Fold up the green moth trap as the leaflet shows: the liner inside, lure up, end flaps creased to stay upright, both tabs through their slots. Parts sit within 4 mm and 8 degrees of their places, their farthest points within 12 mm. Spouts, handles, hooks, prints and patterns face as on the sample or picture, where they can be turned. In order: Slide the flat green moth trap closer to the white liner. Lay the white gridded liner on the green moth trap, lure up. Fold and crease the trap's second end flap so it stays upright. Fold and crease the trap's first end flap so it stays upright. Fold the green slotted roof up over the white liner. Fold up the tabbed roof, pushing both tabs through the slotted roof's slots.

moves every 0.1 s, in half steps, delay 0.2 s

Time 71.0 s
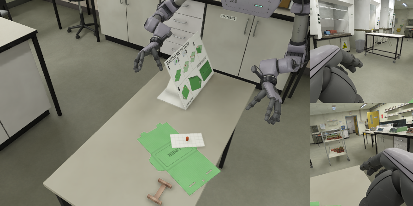C542 R492669502514565426411476461096t515488623i526605624m505606625r484606622l460602603e512651629 L604679439448571453463530588096t515512623i526395624m505394625r484394622l460398603e679674537

hold
Lm500502500
Lm500519499r501511501l500502501
Lm500544485r504542494l505524507
Lm500555462r505563467l511553495
Li500501500m500542456r504551447l512561467
Lm500518468r501523457l507539453
Lr500504479l502511465
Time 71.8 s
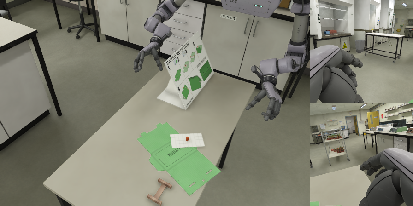C542 R492669502514565426411476461096t515488623i526605624m505606625r484606622l460602603e512651629 L604679439448571453463530588076t515512623i526395624m505447600r489449603l469439606e679674537

Li500499500m500501494r500501493l499498485
Lm500500496r500500495l500499494
Rm500498500
Rm500481499r501490501l500498501 Lr500499498
Rm500456485r504458494l505476507
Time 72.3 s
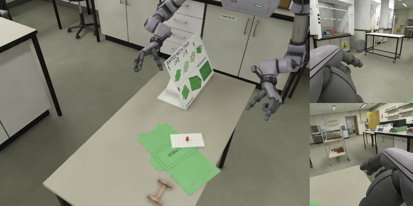C542 R492669502514565426411476461096t515488623i526605624m505606625r484606622l460602603e512651629 L604679439448571453463530588072t515512623i526395624m505456575r489460567l473462561e679674537

Rm500445462r505437467l511447495
Ri500499500m500458456r504449447l512439467
Rm500482468r501477457l507461453
Rr500496479l502489465
Ri500501500m500499494r500499493l499502485
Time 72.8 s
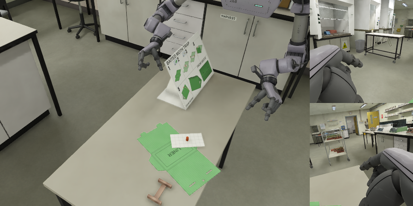C542 R492669502514565426411476461072t515488623i526604625m505545585r489540581l473540587e512651629 L604679439448571453463530588072t515512623i526395625m505456575r489460566l473463560e679674537

Rm500500496r500500495l500501494
B501496495
B504487481
Rr500500499 B508474462
B512462446
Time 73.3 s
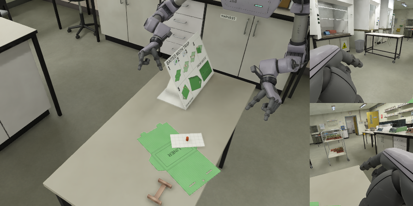C542 R491669503514565426411476462072t515488623i526605625m505544575r489540567l473537560e512651629 L602679439448572454463530588072t515512623i526395625m505456575r489460566l473463560e678674537

B513455437
B513453434
B512457439
B510466452
B507478468
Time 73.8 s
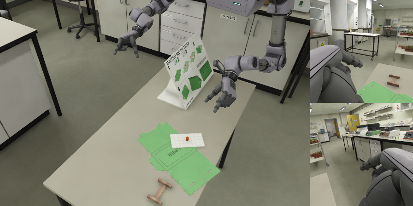C542 R457668537498565424405476481072t515488623i526605625m505544575r489540566l473537560e505651654 L553679452439571465482530594072t515512623i526395625m505456575r489460566l473463560e651674532

B503491486
hold
hold
hold
hold
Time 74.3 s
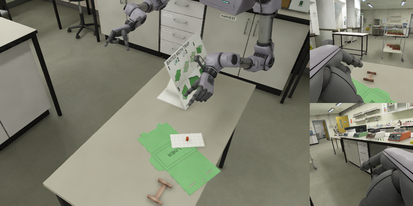C542 R447669552493565425404476489072t515488623i526605625m505544575r489540566l473537560e503651668 L536679459437572470489530595072t515512623i526395625m505456575r489460566l473463560e636674532

hold
hold
R504486484486498490500t500502501i500498501 L500488473484498500500t500498501i500502501
R505468470472498481500t500505501i499495501 L501474447467496500500t500495501i499505501
R506452460459498474500t500508501i499491501 L501460430453496499500t500492501i499509501
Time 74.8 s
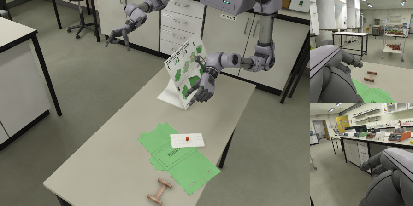C542 R447668551493565424404476489072t515488623i526605625m505544575r489540566l473537560e503651667 L536679459437571469489531594072t515512623i526395625m505456575r489460566l473463560e636674532

R504440458452498470500t500511501i499490500 L499452428445498499500i499506500
R499432463448498469500t500512501i499490500 L495450435439502495500i500505500
R494430468450498469500i499490495 L493450445440506492500i500503500
R486426474448500469500i499490491 L488454456441510488500
R482424479448500469500t500501496i500490486 L484460465444514484500
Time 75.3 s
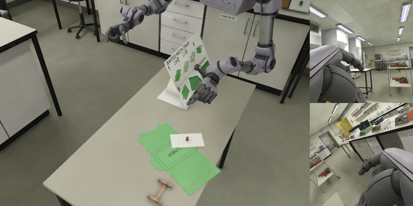C542 R449653541507531405400497492051t515502627i525591626m505544575r489540566l473537560e502654662 L536667440438552441490570571059t515504624i525405626m505456575r489460566l473463560e635674526

R478424488448502469500t500504492i499491488 L479468474447518479500t500499499
R472426495448502469500t500508488i499491493 L476478480450520476500i500503500
R467426500446504468500t500509486i499490498 L475490484454522470500t500491502i499510501m500500498r500500498l500500498
R461430507447504471500t500510490i500496500 L476502488457522467500t500498500i500501500m500500499r500500499l500499500
R457436514450506469500t500510495i500496500 L478512488460522461500i500497500r500500501
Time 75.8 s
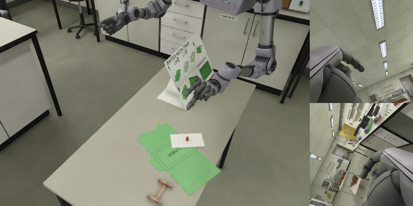C542 R443631537508483402403521488033t515511616i523574610m505544575r489540566l473537560e501658654 L530658432435532431513594531055t515502624i525408626m505456575r489460566l473463560e633673520

R454440520450506469500t500505500i500497499 L482524491465522458500t500503499m500500501r500500501l500500501e494494476
R451446523450506469500t501509498i499488496m500500497r500500498l500501498e500514465 L486534488472520456500e490496483
R448454526452506470500t500502500i500499500m500499500r500501500l500501500e500512465 L491544485476518455500
R445462532452508470500t500502499i500501500r500500501e495506472 L501552480479516450500
R442464535450508469500t499500500i500506502m500500501r500500501l500500501e495506468 L510558476480514446500
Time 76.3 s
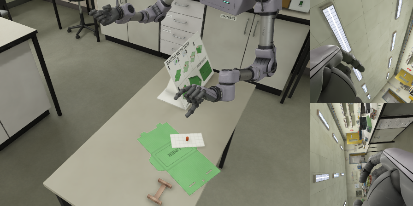C542 R431614542493441419411540478015t516523608i522563608m505544573r489540565l473538559e501661646 L525663430433534434549587495054t515500624i525407626m505456574r489460566l473462560e632671514

R439474539450508467500e501508463 L520564470485510445500
R437482540451508465500 L529566464487506443500
R434492542451510463500 L541564459489502442500
R434500542453510464500 L551562459494500441500
R436512542453510464500 L560556457495496443500
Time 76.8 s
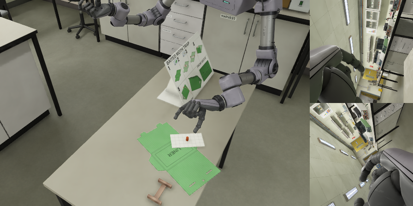C542 R414605553468418452422551463017t515524608i523568610m505544574r489540566l473538560e499662638 L530680422448554433582552477054t515501624i525407626m505456574r489460566l473462560e630669507

R436518542451510463500 L564548458496492448500
R437530538452510461500 L551534467497492460500
R440538535454510460500 L532518479498494475500
R448546528456510460500 L515508489499496487500
R448554526457510459500
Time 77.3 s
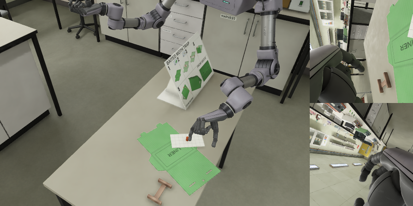C542 R397609565439421490437556446017t515524608i523568610m505544574r489540566l473538560e499663629 L545692412477567430597512480054t515501624i525407626m505456574r489460566l473462560e630667502

R454562520459510459500
R457568514457510457500
R466576506459510457500
R471580499459508455500
R480584491460508453500
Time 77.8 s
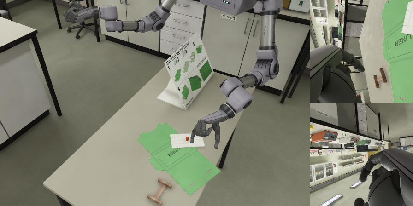C542 R383626572415451522452552430017t515524608i523568610m505544574r489540566l473538560e498663619 L547693411481568429598508481054t515501624i525407626m505456574r489460566l473462560e629667502

R485586484462508454500
R492590473462506452500
R500590465465506450500
R510588459467504451500
R518586451467504451500
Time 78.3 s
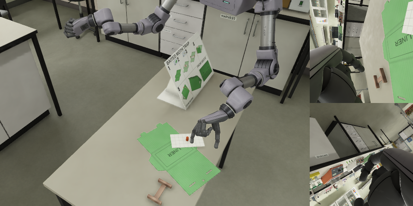C542 R379653568407504537468541415017t515524608i523568610m505544574r489540566l473538560e497661607 L546693411481568429598508481054t515501624i525407626m505456574r489460566l473462560e629667502

R527582447469502451500
R535576441471500452500
R542570436473500452500
R545562433475500453500
R552556430475498453500
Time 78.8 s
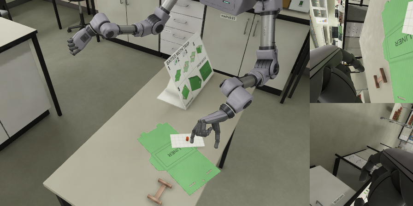C542 R386674555418548532480529406017t515524608i523568610m505544574r489540566l473538560e497659600 L546693411481568429598508481054t515501624i525407626m505456574r489460566l473462560e629667502

R556548429476496453500
R563542427478494454500
R565534427480494456500
R571528429482492456500
R575522430482490456500
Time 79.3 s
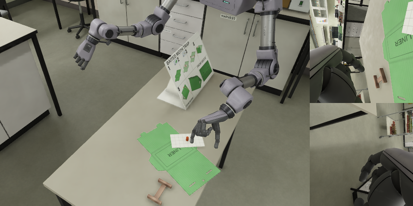C542 R401688536445582517492515401017t515524608i523568610m505544574r489540566l473538560e496655591 L546693411481568429598508481054t515501624i525407626m505456574r489460566l473462560e629667502

R577514428484490457500
R576506432486490457500
R578500435485488459500
R574494440487488462500
R563494452489490469500
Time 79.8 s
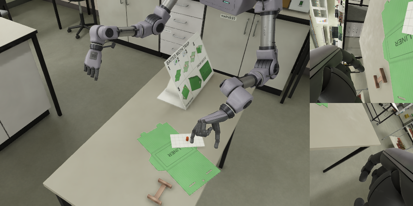C542 R422693517479598501503501400017t515524608i523568610m505544574r489540566l473538560e496651584 L546693411481568429598508481054t515501624i525407626m505456574r489460566l473462560e629667502

R548492462492492475500
R527496482
R510498494499498496500
hold
hold
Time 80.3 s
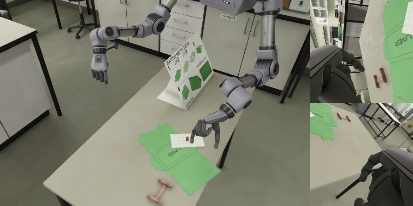C542 R436692507500600493509493401017t515524608i523568610m505544574r489540566l473538560e497649579 L546693411480568429598508481054t515501624i525407626m505456574r489460566l473462560e629667502

hold
R500506500e498506501 L500506500e502506500
R500520500e500520500 L500520500e502520500
R500536500e500536502 L500538500e500536500
R500548502e500544502 L501550502e500544502
R500554500e500544502 L500554500e500546502
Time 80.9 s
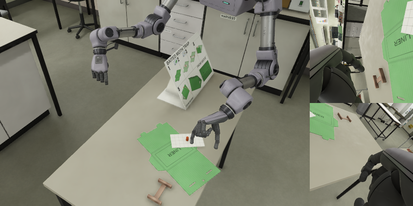C542 R436694507500600493510493401017t515524608i523568610m505544574r489540566l473538560e497650579 L546695411480568429598508481054t515501624i525407626m505456574r489460566l473462560e629669502

R500552500e500544500 L500552500e500544502
R500546500e500544500 L500544500e500544500
R500542500e500544500 L500540500e502544500
R500544500e500544500 L500542500e500544500
R500544500e500544500 L500544500e500544500
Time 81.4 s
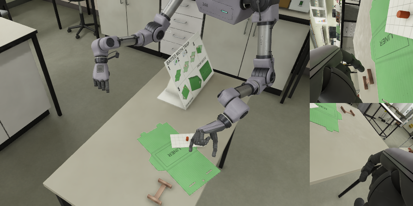C542 R436708507500600493510493401017t515524608i523568610m505544574r489540566l473538560e497664579 L546709412480568429598508481054t515501624i525407626m505456574r489460566l473462560e629682503

R500536500e498544500 L500536500e502542499
R500518500e498532500 L500520500e503532497
hold
hold
hold
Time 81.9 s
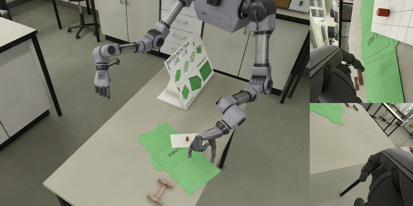C542 R436716507500600493510493401017t515524608i523568610m505544574r489540566l473538560e497673579 L547717412480568429598508481054t515501624i525407626m505456574r489460566l473462560e629691502

hold
hold
L498514501
L495530503500502500500
L493536504500502502500
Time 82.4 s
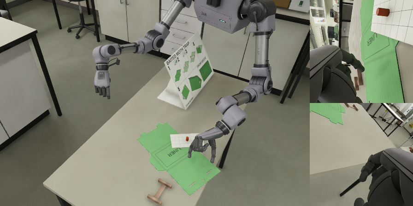C542 R436716507500600493510493401017t515524608i523568610m505544574r489540566l473538560e497672579 L546718411480568429598508481054t515501624i525407626m505456574r489460566l473462560e628691502

L495532505500502502500
L497524503
L500518502
hold
hold
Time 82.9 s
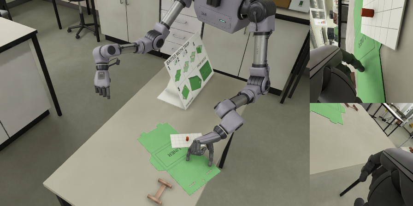C542 R436716507500600493510493401017t515524608i523568610m505544574r489540566l473538560e497672579 L545724412479568429597509480054t514501624i525407626m505456574r489460566l473462560e627692504

hold
L499508506502502500500
L494508515502506499500t502499500
L484508531500512498500i500499499
L477508544500518498500t503498500i500498499
L469508550502524500500
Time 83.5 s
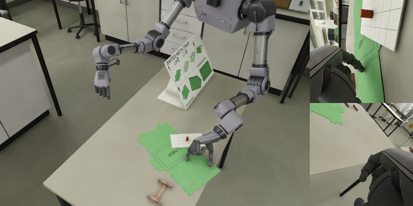C542 R436716507500600493510493401017t515524608i523568610m505544574r489540566l473538560e497672579 L544725413478568430597509478055t514502624i525408626m505456574r489460566l473462560e627692504

L464508547502526500500
L459506541502528500500t503498501i500495500
L454506538502528499500
L451508531502528499500i500494500
L450508527502528499500i501494499
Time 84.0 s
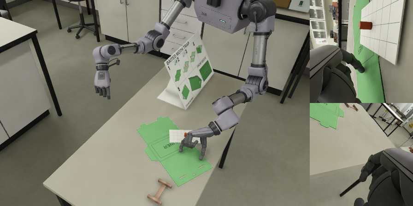C542 R436716507500600493510493401017t515524608i523568610m505544574r489540566l473538560e497672579 L536725423465567435591509460053t514501624i524410626m505456574r489460566l473462560e625693506

L449508525504530501500t503498500i501493499
L443510523502530500500i501490498
L442508519502528500500i501488498
L440508518502528499500i501487499
L442508517502528499500t502498501i501486499
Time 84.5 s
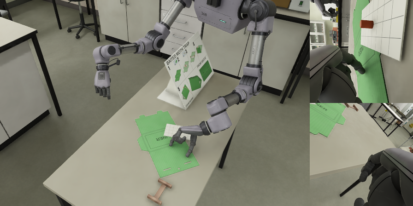C542 R436716507500600493510493401017t515524608i523568610m505544574r489540566l473538560e497672579 L523724429450567445579508439052t515501624i524413626m505456574r489460566l473462560e615692502

L448506512502526500500t503496501i500497500
L461506509504520501500t502494501i500502500
L476504506504514501500t502486501i499513502m500500499r500500499l500500499
L488502505t502476501i498524502m500500497r500500497l500500497
L495496503t503472499i498529500
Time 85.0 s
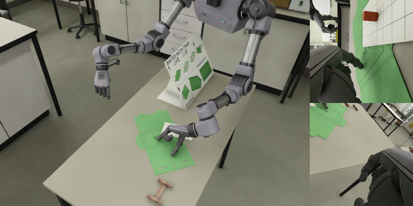C542 R436716507500600493510493401017t515524608i523568610m505544574r489540566l473538560e497672579 L509725432440568458563508423058t513502624i525401625m505456574r489460566l473462560e600686496

L500486500t502486500i499519500m500500497r500500497
L502478499t500502500i500503499m500500497r500500497l500500498
L500480498t499523500i502480499m500500503r500500503l500500503
Lt499522500i502480500
hold
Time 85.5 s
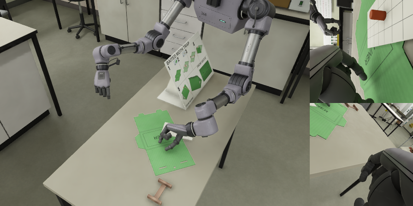C542 R436716507500600493510493401017t515524608i523568610m505544574r489540566l473538560e497672579 L508721433439568460562509422026t516481625i523425626m505456570r489460562l473462556e600685495

hold
L500500500
hold
R498492493501506502500t500496500i500504500 L503486503497500505500t500498500i500501500
R492476482503514511500t501493500i501507500 L511460507490502516500t500494498i499505498
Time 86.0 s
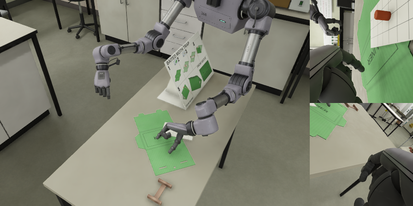C542 R436716507500600493510493401017t515524608i523568610m505544574r489540566l473538560e497672579 L508721433439568460562509422054t515501625i525407626m505456574r489460566l473462560e600685495

R497470462503522513500t501492501i501507500 L525446523488506522500t500491493i499508493
R510480443496526509500t500495500 L538450546493510521500t500490488i499510489
R522500442490522500500 L545472571501514513500t501490486i500509486
R527520457487512493500 L548504582508516502500t500490490i499509490
R522528479490504489500 L545528577514516493500t500490495i499509495
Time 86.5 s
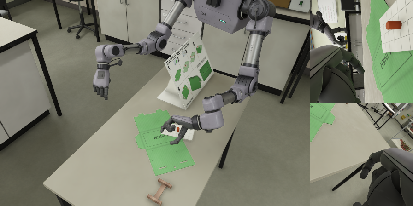C542 R436711498493599493494492400029t516516608i524576610m505544574r489540566l473538560e503672573 L513710439428556459557512419037t515489616i524418617m505456574r489460566l473462560e615690499

R515520489492502492500 L540538565515514487500t500497500i500502500l500500499
R507510496 L530532544513510489500t501487497i499512496m500500498r500500498l500500498
R503504497 L520524528510508492500t500498499i500502499m500501500r500501500l500500499
L509512513505504495500t501494498i500507498m500500499r500500499
Lt500504501i500497502m500500501r500500501l500500501
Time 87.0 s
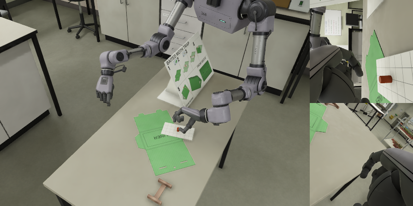C542 R440715493499599486490486402029t515516608i524576610m505544574r489540566l473538560e504673573 L523717455428564472549517414021t515479609i523428610m505456574r489460566l473462559e623693504

Li500498501
hold
hold
L498514500t500497500i500504500
L498528500t500495500i500505500
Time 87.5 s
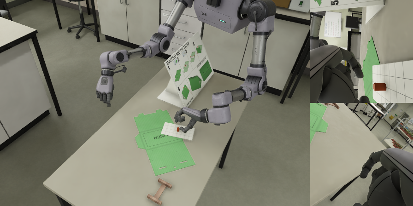C542 R440716493499599486490486402029t515516608i524576610m505544574r489540566l473538560e504673573 L524718457429566475548518414019t516478609i523430609m505456574r489460566l473462559e624693505

L500534500
L502530500i500505500
L500522500i500505500
L500512500t500499500i500505500
Lt500498500i500505500
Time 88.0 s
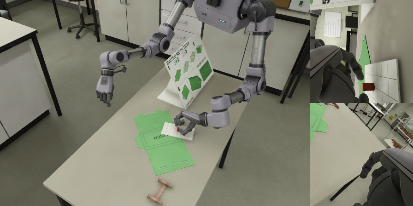C542 R440716493498599486490486402029t515516608i524576610m505544574r489540566l473538560e504673573 L524724457429566475548518414012t516473609i523435609m505456574r489460566l473462559e622693506

Lt500496500i500505500
Lt500496500i500505500
Lt500496500i500505500
Lt500496500i500505500
Lt500500499i500501499
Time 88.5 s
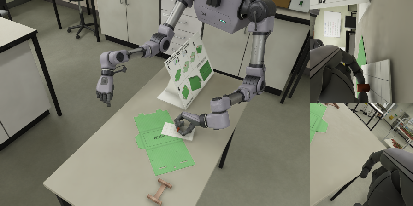C542 R440716493498599486490486402029t515516608i524576610m505544574r489540566l473538560e504673573 L524726457429566475548518414004t516469609i522444610m505456574r489460566l473462559e622693506

L500496500t500497498i500503498m500500499r500500499l500500499
L500490500t501494497i500505496m500500497r500500497l500500497
L500482500502500499500
L500478500t501492498i499507497m500500497r500500497
L500476498m500500497r500500497l500500498
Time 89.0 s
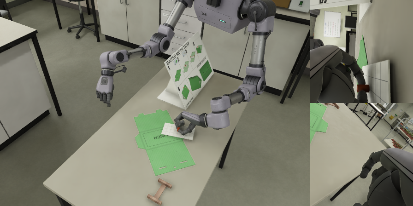C542 R440716493498599486490486402029t515516608i524576610m505544574r489540566l473538560e504673573 L524725457429566475548518414002t515468608i522446609m505456573r489460565l473462558e622693506

L500480500m500500497l500500498
L500488500m500500497r500500497l500500498
Lt502493497m500500497r500499497l500499498
hold
Lm500500497r500499498l500499498
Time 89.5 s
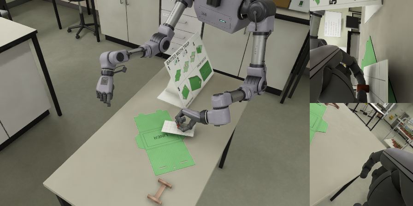C542 R440716493499599486490486402029t515516608i524576610m505544574r489540566l473538560e504673573 L524720457430567475548519414001t515467609i521446610m505456568r489460560l473462555e623693505

L496500499502498500500
L482500491502486500500i499507496m500499497r500499498l500499498
L465500485501474502500
L447500481501462502500
L439500479501454502500
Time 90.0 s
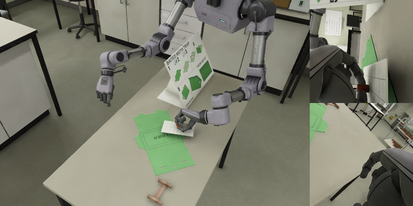C542 R440716493499599486490486402029t515516608i524576610m505544574r489540566l473538560e504673573 L522720456431567472553520418001t515467609i521446610m505456563r488458557l472461552e620694507

L434500476503450505500
L438504477501454504500
R500500500 L451516480501462502500
L465530485500472502500
L481530493500484502500
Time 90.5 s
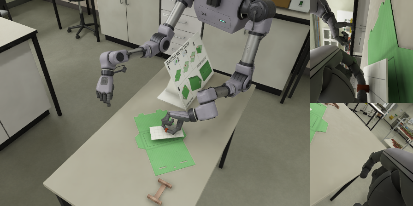C542 R440716493498599486490486402029t515516608i524576610m505544574r489540566l473538560e504673573 L508720450443566451577523441001t515467609i521446610m505455563r488458556l472461551e607696517

L494520499
hold
hold
hold
R500498500 Lt501495498i499505497r500499500l500499500
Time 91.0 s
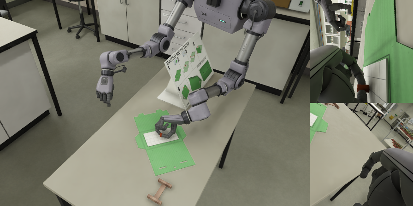C542 R440716493498599486490486402029t515516608i524576610m505544574r489540566l473538560e504673573 L504725447449565444584525452001t515467609i521446610m505455563r488458556l472461551e601696521

R500496500 Lt501498499i500502499r500499500
R500494500 Lt500501500i500499500r500501500l500501500
Lr500501500l500501500
R500496500 Lt500501500i500499500
Lt500501500
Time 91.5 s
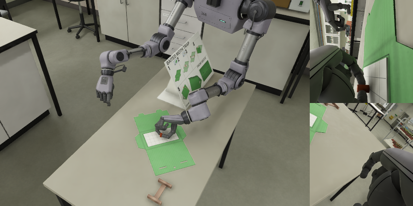C542 R440715493498599486490486402029t515516608i524576610m505544574r489540566l473538560e504673573 L504725448449565444584525452003t515468609i522445610m505455563r488458556l472460551e601696521

L500496500t500503500i500497500
L500488500t500507499i501491499m500501503r500501503l500501502
L500476500t500508499i501489499m500501506r500501505l500501504
L500466500t500510501i501488500m500500507r500501507l500501506
L498458500t500510501i501489500m500500506r500501506l500501505
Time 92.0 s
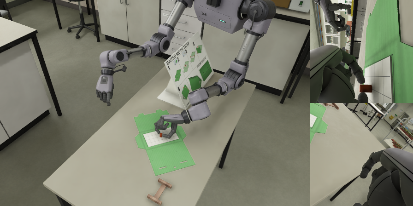C542 R440714493498599486490486402029t515516608i524576610m505544574r489540566l473538560e504673573 L504724448449565444584524452011t515473608i522439610m505456564r488459557l473461552e601696521

L498456500t500509502i501490500m500500505r500501505l500501504
L500470500t501504500m500501504
Lt500501499
Lt500499499l500500501
L500500500t500499499
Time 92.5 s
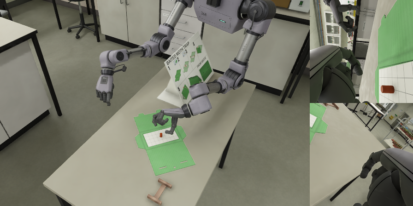C542 R440714493498599486490486402029t515516608i524576610m505544574r489540566l473538560e504673573 L504715447449565444584525452030t515485610i524424610m505457573r489460565l473463559e600696521

B500500501
B500497507
B500490518
B501482533
B502474546
B502468558
